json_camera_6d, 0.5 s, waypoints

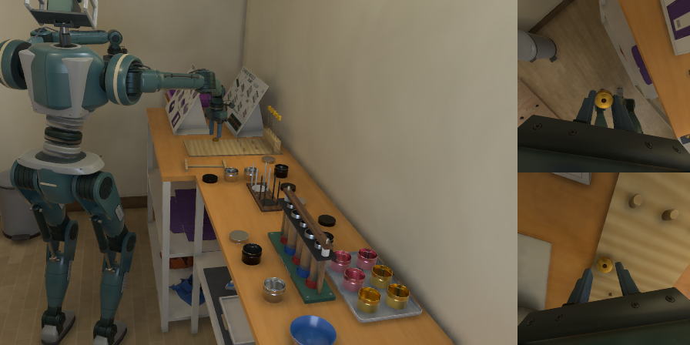R -208 -185 2248, -8 91 41, 73 33 -60, 42. L -671 -423 2209, -10 90 42, 88 28 -39, 29. Base. Camera 830, 9 -91 -41
{"right": {"position": [-0.208, -0.185, 2.248], "rotation": [0.679, -0.249, 0.690, 0.729, 0.335, -0.597], "gripper": 0.042}, "left": {"position": [-0.671, -0.423, 2.209], "rotation": [0.467, -0.326, 0.822, 0.878, 0.277, -0.389], "gripper": 0.029}, "base": [0.000, 0.000, 0.000]}

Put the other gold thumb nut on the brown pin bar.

{"right": {"position": [-0.208, -0.164, 2.255], "rotation": [0.672, -0.256, 0.695, 0.737, 0.330, -0.590], "gripper": 0.042}, "left": {"position": [-0.672, -0.422, 2.209], "rotation": [0.461, -0.333, 0.823, 0.881, 0.280, -0.380], "gripper": 0.000}, "base": [0.000, 0.000, 0.000]}
